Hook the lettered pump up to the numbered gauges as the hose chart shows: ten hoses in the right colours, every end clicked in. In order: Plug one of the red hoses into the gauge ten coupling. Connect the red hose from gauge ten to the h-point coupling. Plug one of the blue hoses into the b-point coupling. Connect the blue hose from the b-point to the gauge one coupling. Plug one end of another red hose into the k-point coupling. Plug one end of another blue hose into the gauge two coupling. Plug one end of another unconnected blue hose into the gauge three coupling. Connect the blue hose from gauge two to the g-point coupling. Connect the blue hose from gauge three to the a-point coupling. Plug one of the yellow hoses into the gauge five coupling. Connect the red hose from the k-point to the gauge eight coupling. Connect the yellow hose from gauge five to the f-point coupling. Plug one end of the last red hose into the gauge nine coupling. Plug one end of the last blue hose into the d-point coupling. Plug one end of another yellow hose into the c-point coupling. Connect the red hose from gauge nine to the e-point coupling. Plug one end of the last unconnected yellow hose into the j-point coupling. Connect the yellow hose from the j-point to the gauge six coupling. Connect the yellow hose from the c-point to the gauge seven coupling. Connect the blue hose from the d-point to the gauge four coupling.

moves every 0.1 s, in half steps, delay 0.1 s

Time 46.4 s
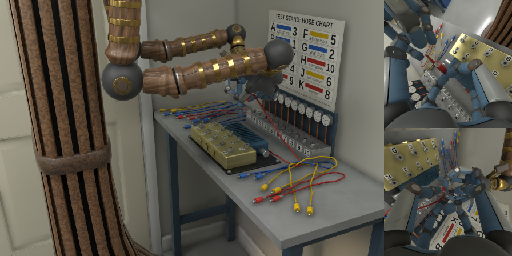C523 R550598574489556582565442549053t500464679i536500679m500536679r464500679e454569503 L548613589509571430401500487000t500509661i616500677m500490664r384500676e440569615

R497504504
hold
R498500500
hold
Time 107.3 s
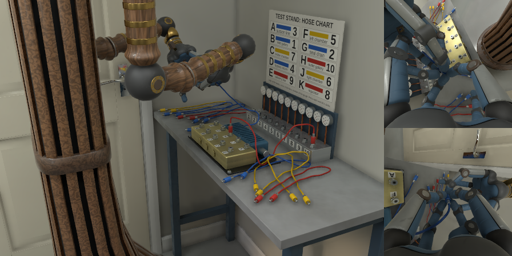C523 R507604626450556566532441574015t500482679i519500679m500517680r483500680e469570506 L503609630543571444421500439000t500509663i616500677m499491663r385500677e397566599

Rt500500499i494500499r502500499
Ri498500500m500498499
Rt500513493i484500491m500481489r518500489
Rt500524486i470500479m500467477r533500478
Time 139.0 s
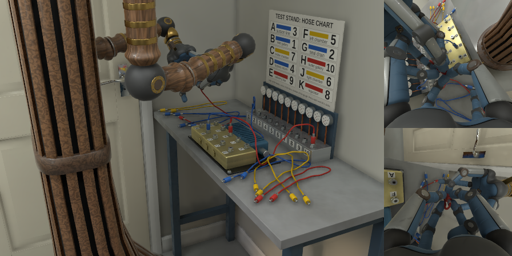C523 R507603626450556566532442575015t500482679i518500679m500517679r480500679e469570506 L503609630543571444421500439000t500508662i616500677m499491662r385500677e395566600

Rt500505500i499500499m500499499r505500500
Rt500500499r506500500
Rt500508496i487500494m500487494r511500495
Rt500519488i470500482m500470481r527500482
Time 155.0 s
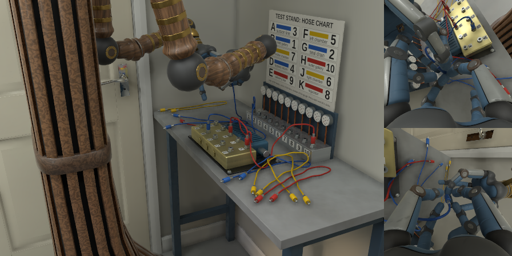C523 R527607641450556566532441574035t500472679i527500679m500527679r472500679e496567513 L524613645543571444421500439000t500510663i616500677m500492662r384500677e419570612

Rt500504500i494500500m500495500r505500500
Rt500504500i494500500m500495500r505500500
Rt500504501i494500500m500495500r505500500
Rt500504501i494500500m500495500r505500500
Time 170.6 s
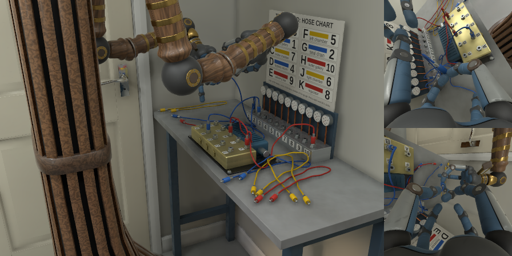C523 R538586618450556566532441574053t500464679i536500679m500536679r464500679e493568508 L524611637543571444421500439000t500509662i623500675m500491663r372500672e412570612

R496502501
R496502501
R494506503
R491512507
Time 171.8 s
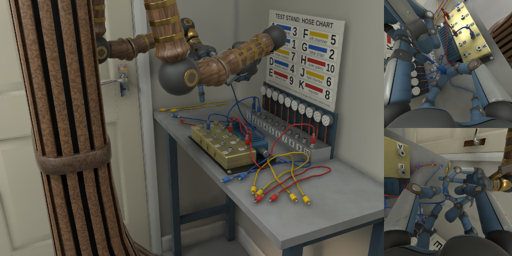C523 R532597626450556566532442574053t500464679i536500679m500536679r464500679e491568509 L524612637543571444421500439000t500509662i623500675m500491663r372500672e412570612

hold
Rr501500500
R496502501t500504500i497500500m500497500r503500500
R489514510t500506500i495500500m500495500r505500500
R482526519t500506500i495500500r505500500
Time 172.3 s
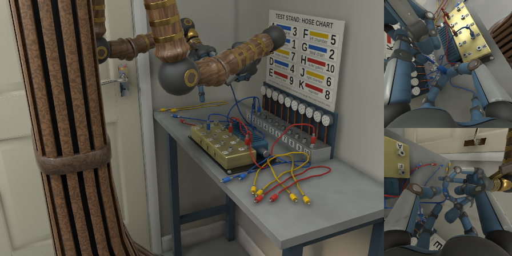C523 R531598627450556566532441574049t500466679i535500679m500535679r465500679e491569509 L524611637543571444421500439000t500509662i623500675m500491663r372500672e412570612

R481528521t500506500i495500500m500495500r505500500 Lt500491492m500511492
R482526519t500506500i495500500m500495500r505500500
R488520514t500506500i495500500m500495500r505500500
R491512507t500506500i495500500m500495500r505500500
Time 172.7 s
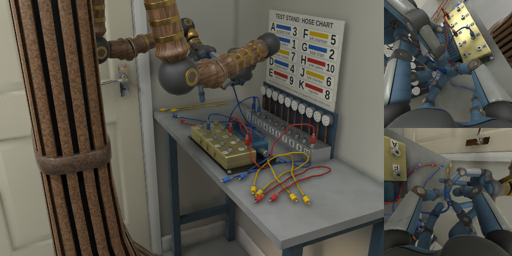C523 R528604632449556566532442574036t500474679i529500679m500529679r471500679e491568510 L524612637543571444421500439000t500509662i623500675m500490663r372500672e412570612

R496504503t500506500i495500500m500495500r505500500
Rt500506500i495500500m500495500r505500500
Rt500506500i494500500m500495500r505500500
Rt500506500i494500500m500494500r505500500
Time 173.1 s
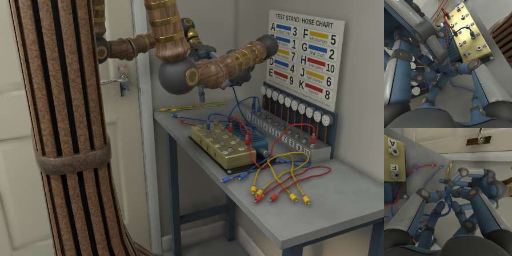C523 R527605633450556566532442574023t500481680i523500679m500524679r477500679e491568511 L524611637543571444421500439000t500509662i623500675m500490663r372500672e412570612

Rt500507500i494500500m500494500r506500500
Rt500501499i494500500m500494500r506500500
Ri494500499m500494499r506500499
Ri494500499m500494499r506500499 Lt500489490i506500496m501514489
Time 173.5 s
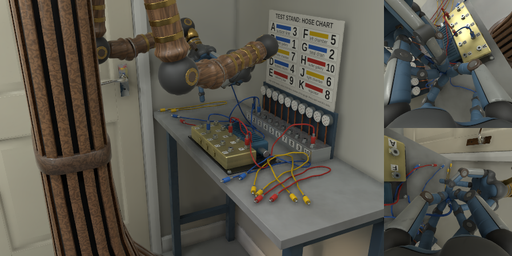C523 R527605633450556566532442574014t500484680i516500680m500518680r483500680e490568511 L524611637543571444421500439000t500509662i623500675m500490663r372500672e412570612

Rt500503499i497500499m500497499r503500499 Lt500491492i505500497m501511492
Rt500515492i482500489m500483489r518501489
Rt500526485i467501476m500468477r533501477
Rt500532477i458501465m500459466r542501465
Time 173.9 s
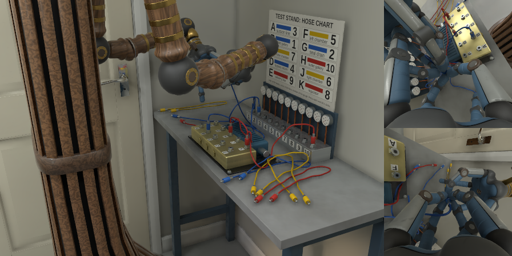C523 R527605633450556566532442574010t500485679i514499679m500515679r485500679e490568511 L524611637543571444421500439000t500509662i627500672m500490663r372500672e412570612

Rt500531478r541500466 Lt500490491m501513490
Rr541500467 Lt500489490i501500499m500516488
Ri460500467 Lt500487488m500518485
Lt500485486m500521482
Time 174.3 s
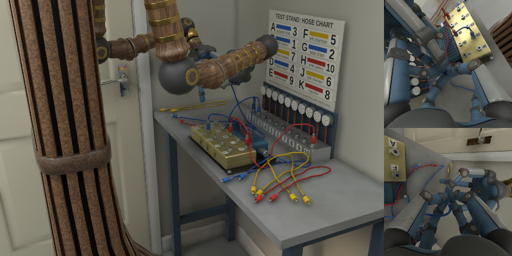C523 R527606633450556566532442575008t500487679i513500678m500514678r486500678e490568511 L524611637543571444421500439000t500509662i627500672m500490663r372500672e412570612

Lt500483484m500523479
Lt500482482m500526476
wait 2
L498502498t500490492i502500499m500514489
Lt500499500i501500500m500501500r499500500
L498502498t500501500m500499500
L496504501t500502500m500498500
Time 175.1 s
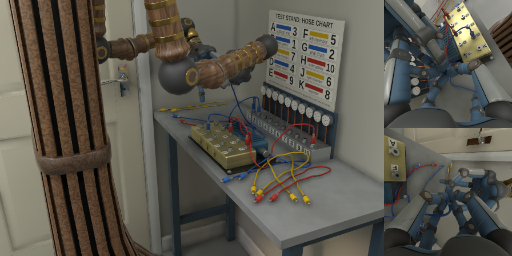C523 R527606633450556566532442575008t500487679i513500678m500514678r486500678e491568511 L524611637543571444421500439000t500509662i625500674m500490663r372500672e412570612

L487514512t500503500i499500501m500497500
R497498496 L477520523t500504500i500500501m499496500
L467500537t500507500i510500493m500493500r491500494
L462476545i514500490r487500491
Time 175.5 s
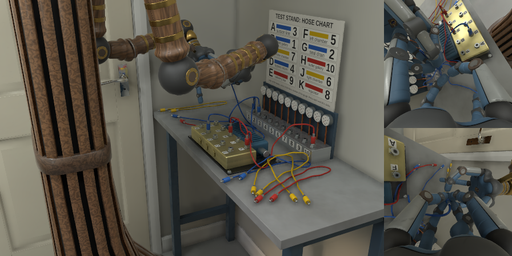C523 R527605633450556566532441574008t500487678i513500678m500514678r486500678e490568511 L521614640543571444421500439005t500512662i625500674m500488663r372500672e412570612

L462466547i515500490
L465468541i518500486r493500494
L472474530t500501500i511500491r495500496
L481480521r495500496
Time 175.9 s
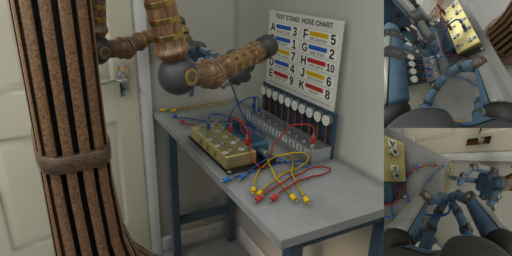C523 R527605633450556566532441574008t500487678i513500678m500514678r486500678e490568510 L513608651543571444421500439016t500518662i637500665m500482663r361500664e413570613

L491488509500502500500i504500497r492500493
L496494503r495500496
Lr497500497
L498498498
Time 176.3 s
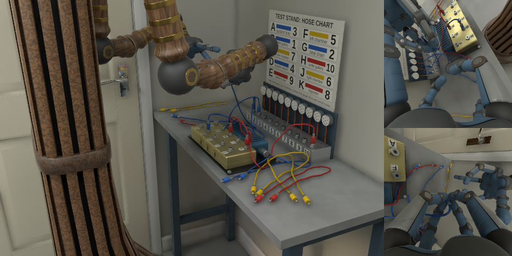C523 R527605633450556566532441574008t500487678i513500678m500514678r486500678e490568510 L511606654543571444420500439017t500519662i645500658m500482663r355500659e415570613

Li502500498
Li502500498
R500498498
R504498497496506501500
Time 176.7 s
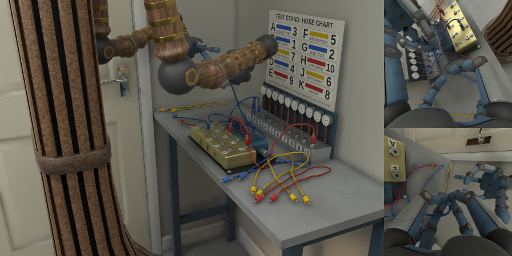C523 R527605633450556566532441574008t500487678i513500678m500514678r486500678e490568510 L511606654543571444420500439017t500519662i644500659m500482663r354500658e415570613

R508496499492514501500
R510494499488522504500 Li503500497
R512496498486528504500
R514496500484530502500
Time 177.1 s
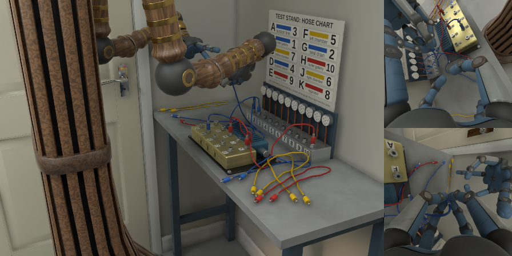C523 R529605633457560568543448574008t500487678i513500678m500514678r486500678e488569510 L511606654543571444420500439017t500519662i644500660m500482663r354500658e415570613

R514494500484530502500
R514494500484530504500
R516494500484532504500
R516494502484532502500
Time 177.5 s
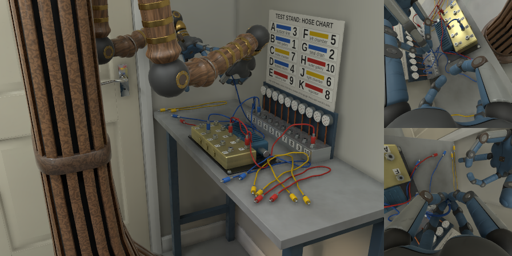C523 R534604634471567568561458567008t500487678i513500678m500514678r486500678e484569509 L511606654543571444420500439017t500519662i644500660m500482663r354500658e415570613

R514494502484530502500
R516494500484530504500
R516494500484532504500 L497498496
R516496502482532502500 L495504495503496504500
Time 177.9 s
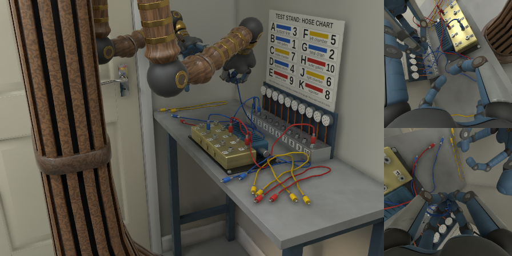C523 R538604634485575565577468555008t500487678i513500678m500514678r486500678e483569509 L511606654543571444420500439017t500519662i644500660m500482663r354500658e415570613

R518498502482530502500 L493512491507494505500
R522500501484530504500 L490518489509494507500
R522502501484530504500 L492520489509492509500
R524502501484530502500 L490524489510490511500
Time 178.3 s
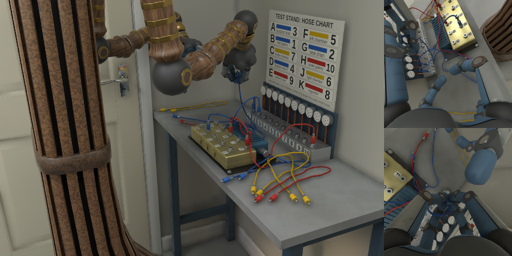C523 R543604635496582556589477539008t500487678i513500678m500514678r486500678e486569511 L509609653542575449423499436017t500519662i644500660m500482663r354500658e412570612

R524504501482532502500 L488526487510490511500
R524508501482532504500 L488528485512490513500
R528508500484530504500e543488520 L488528487514490512500
R530508500484530502500 L488530485514490512500
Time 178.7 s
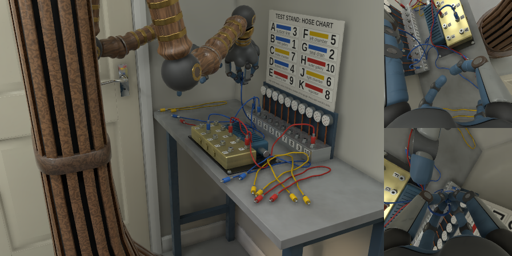C523 R549606635506589545597484518008t500487678i513500678m500514678r486500678e492568515 L507616651538583459428498430017t500519662i644500660m500482663r354500658e405569610

R532510500482530504500 L488530485512488513500
R531514502482530504500 L486530486512488513500
R533514502484530504500 L486530486514490512500
R534516499484530504500 L486530486514490512500
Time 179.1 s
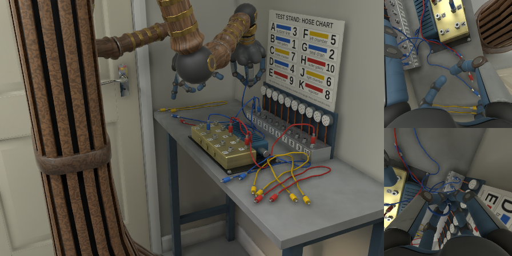C523 R557610635512595530599488497008t500487678i513500678m500514678r486500678e502564521 L504623649532590470435498424017t500519662i644500660m500482663r354500658e399567608

R534514499484530502500 L488528485512488513500
R536516499482530502500 L488530485512488513500
R536518501484530504500 L488530485514490512500
R537532503486528504500 L488530485514490512500e489498506
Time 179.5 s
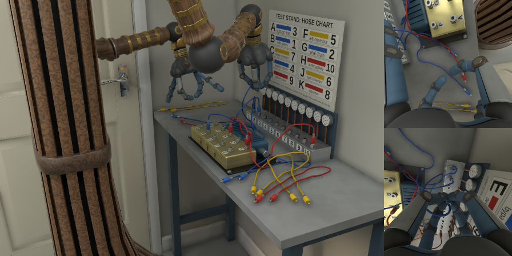C523 R565614635514598515596490475008t500487678i513500678m500514678r486500678e511559529 L501631647525595481442499419017t500519662i644500660m500482663r354500658e394566606

R535550503486524502500 L488530485512490515500
R527560502492514501500 L488530485512488513500
R514562502 L488530487514488512500
R504554497 L488530485512490513500
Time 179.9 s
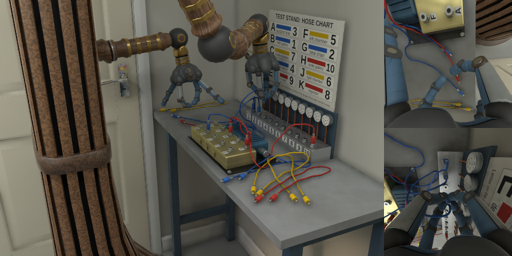C523 R573626636513599504592489462008t500487678i513500678m500514678r486500678e517554538 L498638645517598492449502414017t500519662i644500660m500482663r354500658e392565606

R499538496 L490526485512492511500
R499520496 L490524487512492511500
R500508498 L490524489510492511500
L493520491507494509500
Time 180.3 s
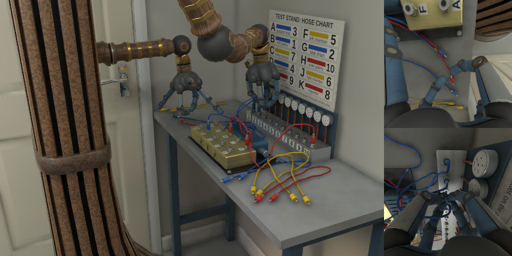C523 R573633636514599505592489462008t500487678i513500678m500514678r486500678e517553539 L496644643508600501455505411017t500519662i644500660m500482663r354500658e392565606

L495514493507494505500
L497510494504496503500
L495508495503498504500
L497506496
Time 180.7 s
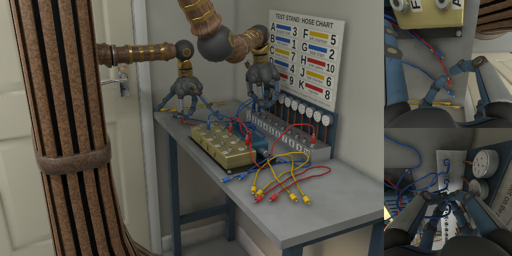C523 R573634636514599505592489462008t500487678i513500678m500514678r486500678e517553539 L495648642504600506458507409017t500519662i644500660m500482663r354500658e393566606

L497504496
L498502498
hold
hold
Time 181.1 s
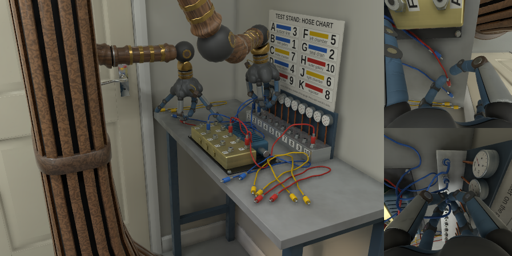C523 R573634636514599505592489462008t500487678i513500678m500514678r486500678e517553539 L494649642503600506458507409017t500519662i644500660m500482663r354500658e393566606

hold
R497508496502502498500 L499504494498492498500
R497516496 L497510490496482497500
R499516496 L496514486495476495500
R499512496 L496518484493472495500
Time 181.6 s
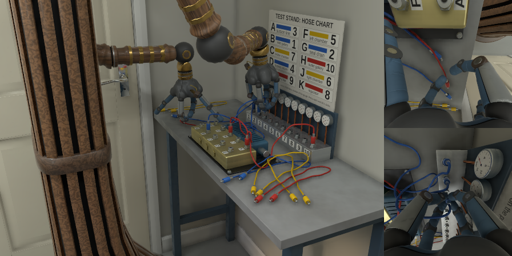C523 R573636636515599506591489461008t500487678i513500678m500514678r486500678e516554539 L494650641504600504465505407017t500519662i644500660m500482663r354500658e393566605

R498510498 L496520484493470495500
R500510498 L496518486493472493500
L496520488495480495500
L495526491497488496500
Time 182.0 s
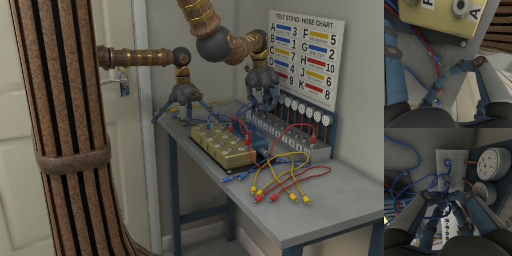C523 R573638636515599506591489461008t500487678i513500678m500514678r486500678e516554539 L494655638508600500486501401017t500519662i644500660m500482663r354500658e392565602

L497528494
R497502496500500498500 L500524498
L503512510500500500500
L509502523
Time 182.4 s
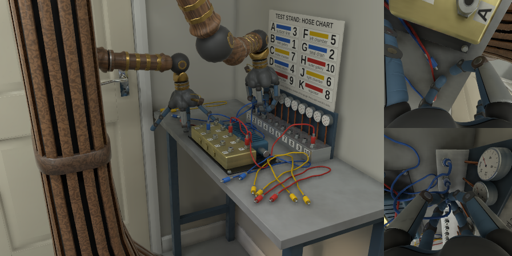C523 R573638636515599506591488461008t500487678i513500678m500514678r486500678e516554539 L493661637509600499492500400017t500519662i644500660m500482663r354500658e392565602

L510498527
L510498527m500499500
L510498527
L509498525
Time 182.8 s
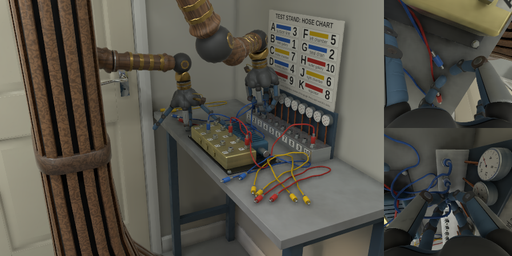C523 R573638636516599506591488461008t500487678i513500678m500514678r486500678e516554539 L496661643509600499492500400017t500519662i644500660m500482662r354500658e396567603

L505496509500504500500
L499492494500506500500
L496488482500508500500
L493488475500508500500
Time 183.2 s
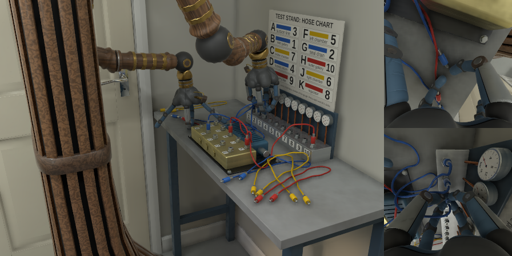C523 R573638636516599506591488461008t500487678i513500678m500514678r486500678e516554539 L497661646509600499489500401018t500519662i644500660m500481662r354500658e398567604

L493492475500506500500
L497496480
L498498488
L499498494
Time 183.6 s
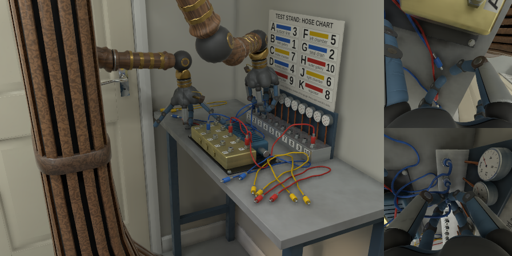C523 R573638636516599506591488461008t500487678i513500678m500514678r486500678e516554539 L496659641509600498485500401018t500519662i644500660m500481663r354500658e396566603

hold
hold
R499506496 L495476505
R499510496 L488452514
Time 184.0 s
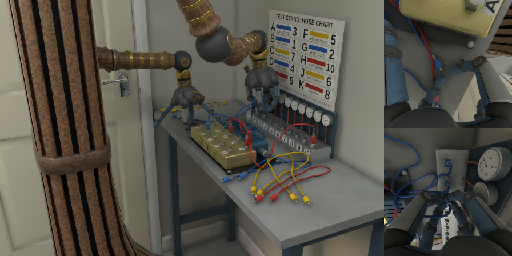C523 R573638636516599506591488461008t500487678i513500678m500514678r486500678e516554539 L496658641509600498485499401018t500519662i644500660m500481663r354500658e395566603

R497512496 L476448531500502502500e489496506
R497514496 L468458551501504504500
R499516496 L461476570501504504500
R499518496 L454492581501504506500
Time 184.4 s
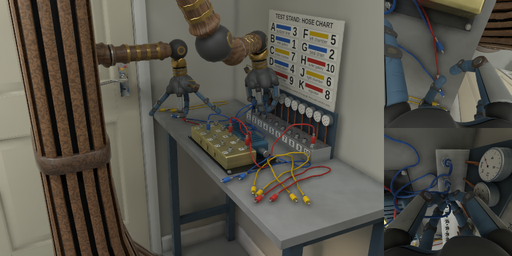C523 R573639636516599506591488461008t500487678i513500678m500514678r486500678e516553540 L490648650508600499483500401018t500519662i644500660m500481663r354500658e393565604

L453500583501506506500
L455500585503506506500
L454500579503504508500
L459498570503504506500
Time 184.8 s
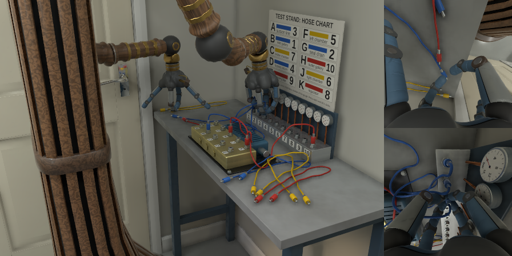C523 R573640636516599506591488461008t500487678i513500678m500514678r486500678e516553540 L480648670503600499479499402018t500519662i644500660m500481663r354500658e396566605

L467498555503504506500
L477500539
L489502522
L497506504
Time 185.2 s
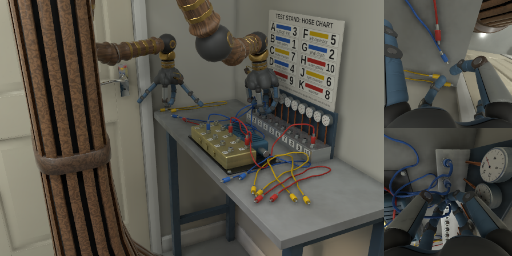C523 R573640636516599506591488461008t500487678i513500678m500514678r486500678e516553540 L473649681501600499477499403018t500519662i644500660m500481663r354500658e400567607

hold
L500498498
hold
hold
